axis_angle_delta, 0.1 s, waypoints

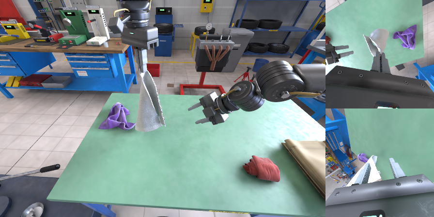R 514 -140 1001, 38 53 -76, -61 -48 -64, 54. L 540 69 1202, 0 0 -100, 62 78 0, 2. Base. Head 0 42. Camera 133 0 1381, 74 0 -67, 0 -100 0

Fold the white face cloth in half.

right position: 0.1 1.2 -0.2; rotation: 0.40 -0.56 0.72 6.2; gripper: 5.1
left position: 0.4 -0.1 -0.2; rotation: 0.00 0.00 1.00 5.5; gripper: 0.0
base: 0.0 0.0 0.0
